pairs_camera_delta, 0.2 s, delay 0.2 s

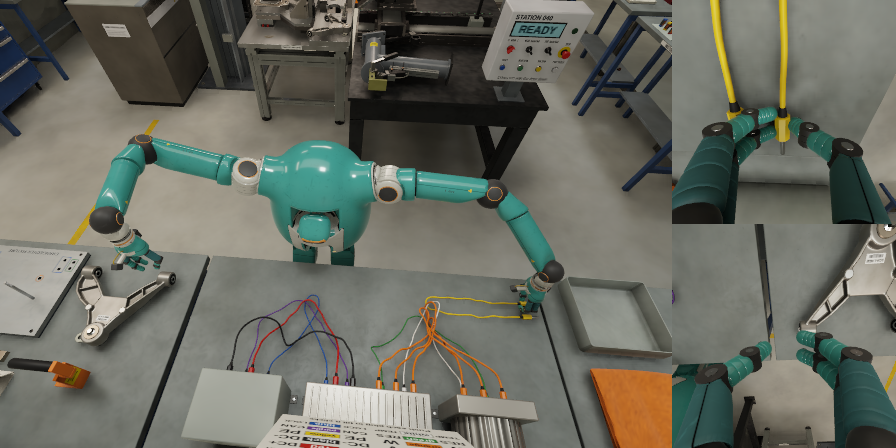R -587 130 1023, 1 59 80, -100 -7 6, 27, tips 0 -22 145, 12 22 146, -12 21 147. L 689 289 1197, 10 60 79, 9 -80 60, 11, tips 0 13 144, 12 -15 146, -12 -15 146. Base. Camera 1972, 0 -60 -80

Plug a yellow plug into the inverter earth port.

R: position x=+0 y=+0 z=+0 grip=-1 thumb thumb_x=+0 thumb_y=+1 thumb_z=+0 index index_x=+0 index_y=+0 index_z=+0 middle middle_x=+0 middle_y=-1 middle_z=+0 | L: position x=-1 y=-19 z=-29 rotation rx=+0.0 ry=+0.1 rz=-0.1 grip=-11 thumb thumb_x=+0 thumb_y=-14 thumb_z=-6 index index_x=+0 index_y=+11 index_z=-4 middle middle_x=+0 middle_y=+12 middle_z=-4 | base forward=+0 left=+0 turn_left=+0.0
